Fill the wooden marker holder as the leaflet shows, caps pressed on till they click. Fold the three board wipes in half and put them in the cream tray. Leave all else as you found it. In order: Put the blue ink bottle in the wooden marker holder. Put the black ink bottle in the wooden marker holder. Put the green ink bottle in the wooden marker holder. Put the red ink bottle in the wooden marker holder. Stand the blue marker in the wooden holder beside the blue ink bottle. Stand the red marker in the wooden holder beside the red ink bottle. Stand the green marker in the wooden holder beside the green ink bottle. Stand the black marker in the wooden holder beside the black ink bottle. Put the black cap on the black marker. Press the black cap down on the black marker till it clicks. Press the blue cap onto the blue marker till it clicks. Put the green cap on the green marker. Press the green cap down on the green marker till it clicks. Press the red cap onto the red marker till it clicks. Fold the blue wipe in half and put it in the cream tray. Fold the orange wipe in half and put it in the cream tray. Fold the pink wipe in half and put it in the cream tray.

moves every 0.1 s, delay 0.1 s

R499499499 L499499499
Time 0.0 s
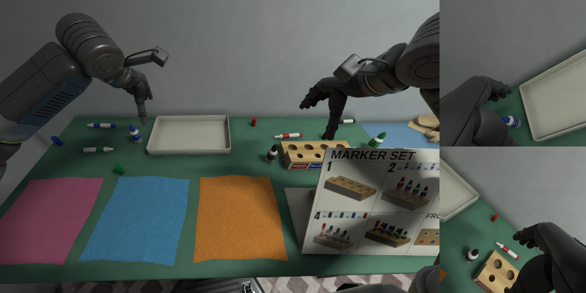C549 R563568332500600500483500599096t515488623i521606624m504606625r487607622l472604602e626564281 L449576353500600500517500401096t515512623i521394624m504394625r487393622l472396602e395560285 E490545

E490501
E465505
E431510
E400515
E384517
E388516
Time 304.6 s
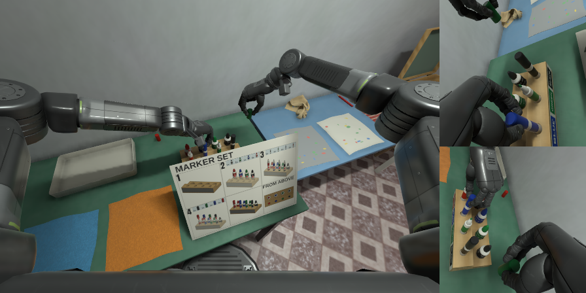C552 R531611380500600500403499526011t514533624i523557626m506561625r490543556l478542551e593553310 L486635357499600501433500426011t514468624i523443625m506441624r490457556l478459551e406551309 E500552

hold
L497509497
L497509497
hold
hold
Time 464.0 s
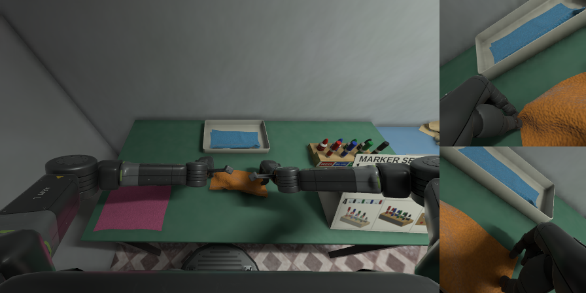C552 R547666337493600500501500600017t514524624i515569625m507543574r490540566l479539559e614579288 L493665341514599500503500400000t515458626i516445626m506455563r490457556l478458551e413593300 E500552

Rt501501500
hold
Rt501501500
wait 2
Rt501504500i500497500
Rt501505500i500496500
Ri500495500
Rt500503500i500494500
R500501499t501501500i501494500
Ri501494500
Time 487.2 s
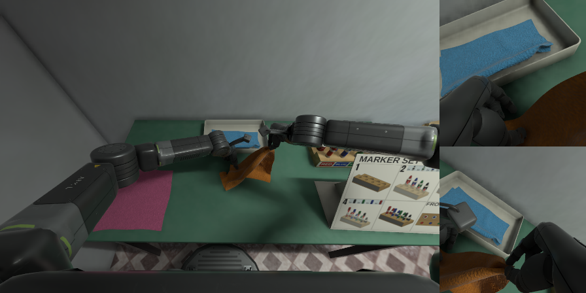C552 R549625348493600501501499600000t513540623i516553624m507545563r490543556l478542551e620557287 L520664353534589471499470405014t515474625i515433626m506457574r490460566l478461559e435592307 E500552

hold
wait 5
R499498499
R498497500
R498495500
R498493500
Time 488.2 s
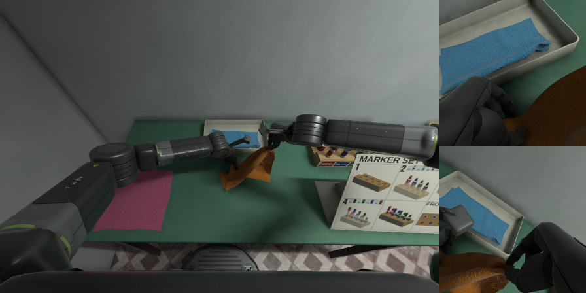C552 R549625348493600501501499600000t513540623i516553624m507545563r490543556l478542551e620557287 L520665352534589471499470405014t515474625i515433626m506457574r490460566l478461559e435592307 E500552

R498492499 Li500499499
R498491500499500500500
R498490500
R497490500
R497491500 Li500500501
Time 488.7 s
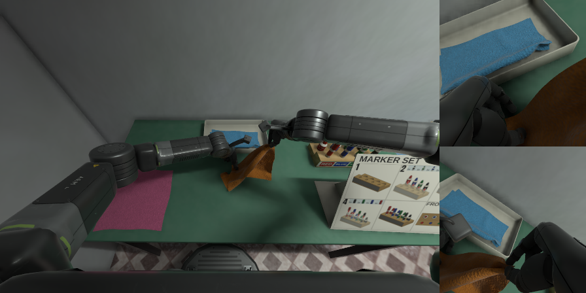C552 R548621349493600500501500600000t513540623i516553624m507545563r490543556l478542551e620556287 L520665352534589471499470405014t515474625i515432625m506456574r490460566l478461559e435592307 E500552

R497492500
R498494500
R499495499
R499497499
Li499501500
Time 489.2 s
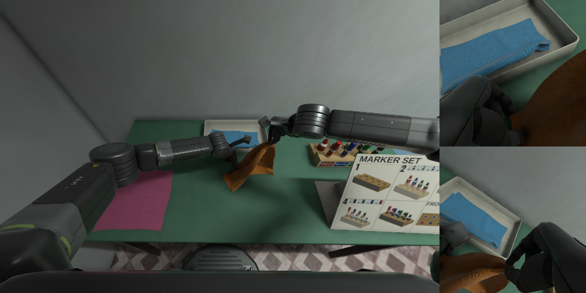C552 R548619349493600500501500600000t513540623i516553624m507545563r490543556l478542551e620555287 L520665352534589471499470405014t515474625i515432626m506456574r490460566l478461559e435592307 E500552

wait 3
Li500501499
hold
hold
Li500499500
hold
hold
Lt500504500i500495501
L499498499t500505500
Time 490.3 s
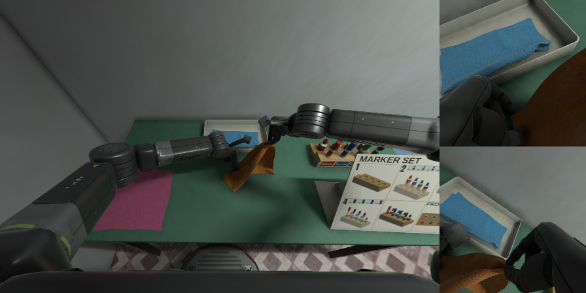C552 R548619349493600500501500600000t513540623i516553624m507545563r490543556l478542551e620555288 L520665352534589471499470405015t515474625i515432625m506456574r490460566l478461559e435592307 E500552

hold
Li500496500
hold
Li499496500
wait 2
L499499500i499497500
L499498501
L499497502
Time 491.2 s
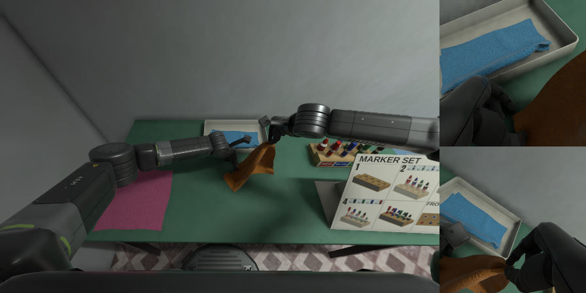C552 R548619349493600500501500600000t513540623i516553624m507545563r490543556l478542551e620555288 L520664353534589471499470405021t515479625i515428625m506456574r490460566l478461559e435592307 E500552

L500497502500501500500
L500497501501504500500i500501500
L501497501502507501500
L501498500503509501500
L502499499503510501500
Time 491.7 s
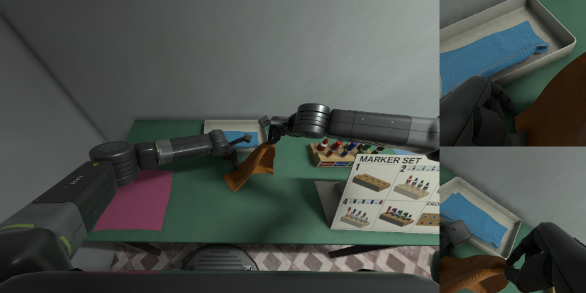C552 R548619349493600500501500600000t513540623i516553624m507545563r490543556l478542551e620555288 L520663354531590470493471405022t515479625i515427625m506456574r490460566l478461559e436591308 E500552

L501499499503510501500i500501500
L501499499502510501500
L501499500503510501500
L502499500503510501500
L502498499503510501500
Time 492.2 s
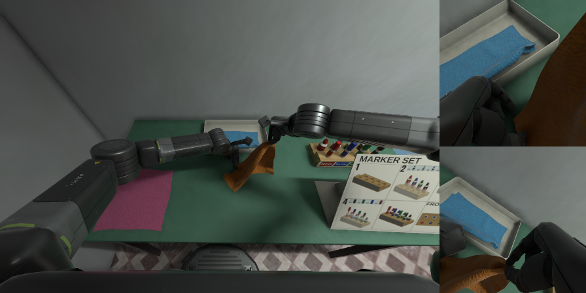C552 R548619349493600500501500600000t513540623i516553624m507545563r490543556l478542551e620555288 L521664354524592470477475406022t515479625i515427625m506457574r490460566l478461559e437590308 E500552

L502498499503510501500
L501498499503510501500
L501499499503510501500
L501499499503510501500
L502499499503511501500
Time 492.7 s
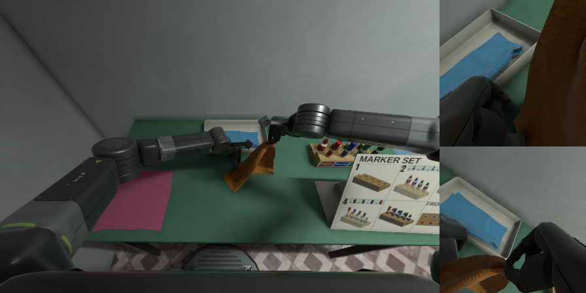C552 R548619349493600500501500600000t513540623i516553624m507545563r490543556l478542551e620555287 L522664354518594470463479409022t515479625i515427625m506457574r490460566l478461559e437589309 E500552

L502498499502511502500
L502499498502510502500e507494503
L502499498502510502500
L503499498503510501500
L503498499503510501500
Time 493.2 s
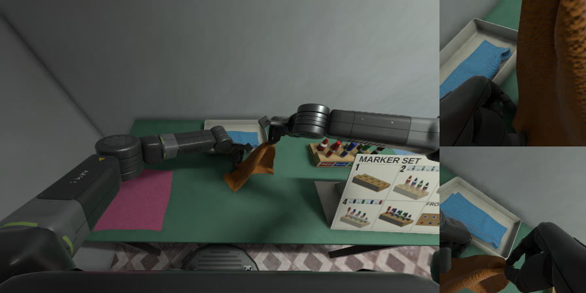C552 R548619349493600500501500600000t513540623i516553624m507545563r490543556l478542551e620555288 L523664353510595472449481416022t515479625i515427625m506457574r490460566l478461559e440587310 E500552

L502498499502510501500
L502498499502510501500
L502499498502510501500
L502499498503510502500
L502499498502509502500
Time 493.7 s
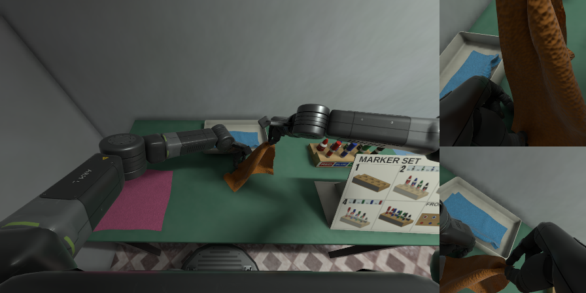C552 R548619349493600500501500600000t513540623i516553624m507545563r490543556l478542551e620555288 L524664353503597474434483427022t515479625i515427625m506457574r490460566l478461559e443587310 E500552

L502498498502508501500
L501498499501505500500
L500499499501503500500
hold
hold
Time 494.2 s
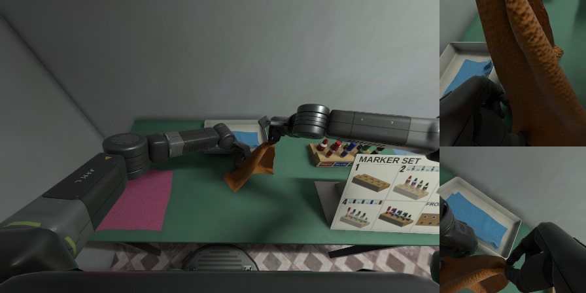C552 R548619349493600500501500600000t513540623i516553624m507545563r490543556l478542551e620555288 L525664353499597477427483433022t515479625i515427625m506457574r490460566l478461559e444587310 E500552

hold
Lt500495500i500504500
Lt500494500i500505500
Li500505500
Lt500495500i500505500
Lt500495500i500505500
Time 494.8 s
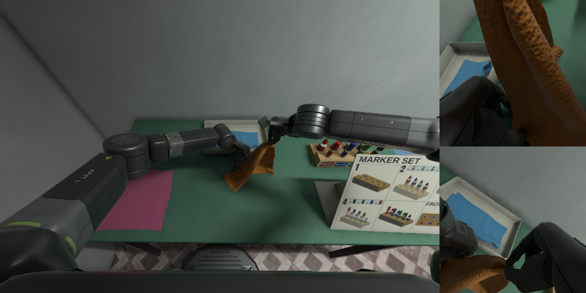C552 R548619349493600500501500600000t513540623i516553624m507545563r490543556l478542551e620555288 L525664353499597477427483433013t515473625i515432625m506457574r490460566l478461559e444587310 E500552

Lt499495500i500505500
Lt500495500i501505500
Lt500495500i501505500
Lt500495500i500505500
Lt500495500i500505500
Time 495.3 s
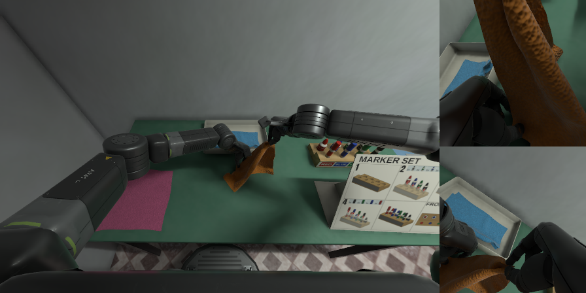C552 R548619349493600500501500600000t513540623i516553624m507545563r490543556l478542551e620555288 L525664353499597477427483433002t515465625i516440626m506457574r490460566l478461559e444587310 E500552

Lt500494500i500505500
Lt500494500i501506500
Lt500494500i501506500
Lt500493499i501506499
Lt500493499i501507498
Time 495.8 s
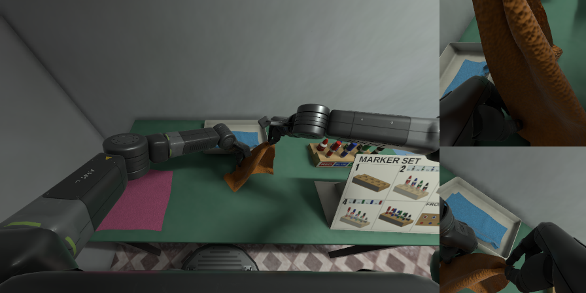C552 R548619349493600500501500600000t513540623i516553624m507545563r490543556l478542551e620555288 L525664353499597477427483433000t515460626i516445626m506457574r490460566l478461559e444587310 E500552

Li501505499
Lt501490496i502512496m500500499r500500499l501500499
Lt501483493i503518493m500500497r500500497l501500497
Lt502480491i504521491
Lm500500497r500500497
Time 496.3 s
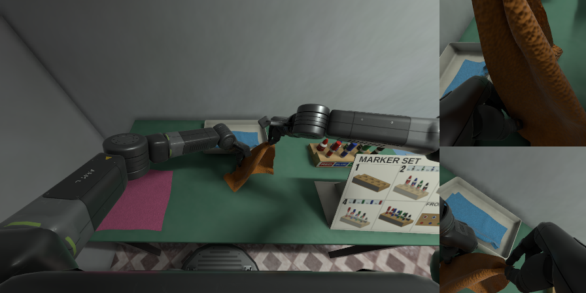C552 R548619349493600500501500600000t513540623i516553624m507545563r490543556l478542551e620555288 L525664353499597477427483433000t515459625i516447626m506456572r490460563l479461557e444587310 E500552

Li504520492m500500497r500500497l500500498
Lm500500497l501500498
Lm500500497r500500497l501499498
Lm500500497r500500497l500499498
Lm500500497l500500498
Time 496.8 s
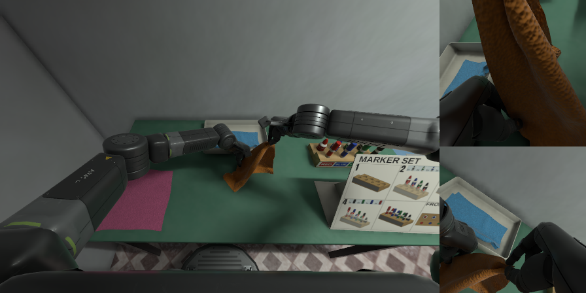C552 R548619349493600500501500600000t513540623i516553624m507545563r490543556l478542551e620555288 L525664353499597477427483433000t516459625i516447626m506456567r490460560l479460554e444587310 E500552

Lm500500497r500499497l500500498
Lm500500497l500499498
Lm500499498
Lm500499498r499499499
Ll500499499
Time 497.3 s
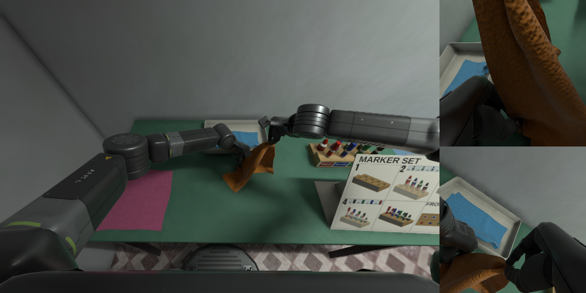C552 R548619349493600500501500600000t513540623i516553624m507545563r490543556l478542551e620555288 L525664353499597477427483433000t516458625i516446626m506456563r490459557l479459552e444587310 E500552

Lr499499499
Lr500498499
hold
hold
hold
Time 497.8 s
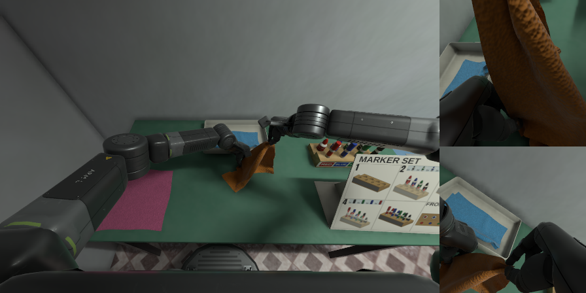C552 R548619349493600500501500600000t513540623i516553624m507545563r490543556l478542551e620555288 L525664353499597477427483433000t516458625i516447626m506455563r490457556l478458551e444587310 E500552

hold
hold
hold
hold
hold
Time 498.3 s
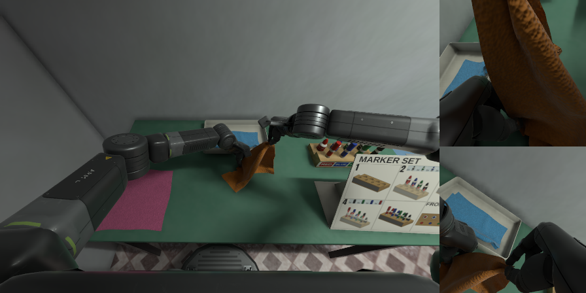C552 R548619349493600500501500600000t513540623i516553624m507545563r490543556l478542551e620555288 L525664353499597477427483433000t516458625i516446626m506455563r490457556l478458551e444587310 E500552

hold
hold
hold
hold
hold
